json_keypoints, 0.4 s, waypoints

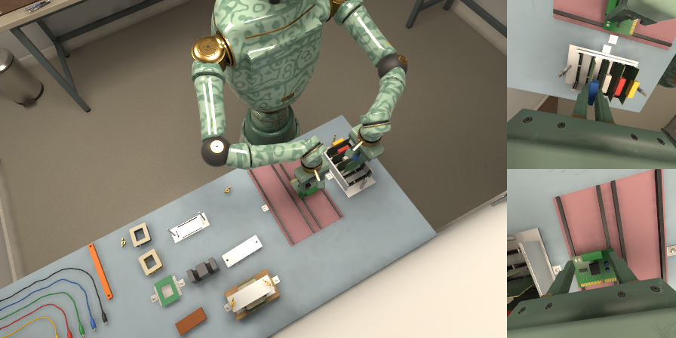R 499 -119 62, 20 -1 -98, -4 -100 1, 64. L 516 51 148, 0 0 -100, -100 3 0, 13. Base. Camera 809 -456 1175, -39 16 -91, 50 86 -7
{"right": {"points": [474.6, -117.2, 179.6, 500.6, -77.1, 61.8, 497.6, -161.0, 62.5]}, "left": {"points": [516.4, 51.0, 267.7, 499.5, 51.7, 147.8, 532.4, 50.8, 147.6]}, "base": [0.0, 0.0, 0.000]}

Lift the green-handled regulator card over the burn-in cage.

{"right": {"points": [473.2, -116.2, 162.2, 499.3, -76.0, 44.4, 496.3, -159.9, 45.1]}, "left": {"points": [514.8, 50.8, 255.6, 505.2, 51.1, 135.6, 525.2, 50.5, 135.7]}, "base": [0.0, -0.1, 0.000]}
